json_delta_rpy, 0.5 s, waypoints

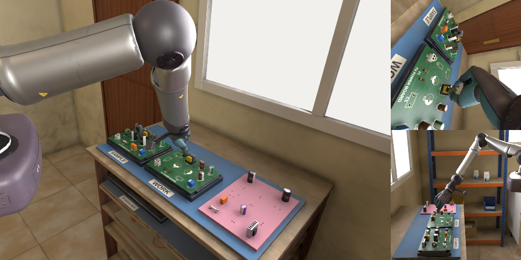R 583 202 913, 52 1 -86, -3 100 -1, 0, tips 16 35 124, 16 56 126, 7 44 64, -10 42 57, -21 41 52. Camera 215 -527 1407, 43 78 -45, 89 -46 6

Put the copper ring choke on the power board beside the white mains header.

{"arm": {"position": {"x": -43.3, "y": 66.2, "z": -35.4}, "rotation": {"roll": 0.3, "pitch": 0.4, "yaw": 18.5}, "thumb": {"thumb_x": 0.9, "thumb_y": 4.8, "thumb_z": -1.1}, "index": {"index_x": 0.6, "index_y": -4.3, "index_z": -1.4}, "middle": {"middle_x": 0.0, "middle_y": -0.1, "middle_z": 1.3}, "ring": {"ring_x": -0.1, "ring_y": -0.6, "ring_z": 1.8}, "little": {"little_x": 0.5, "little_y": -0.2, "little_z": 1.0}}}
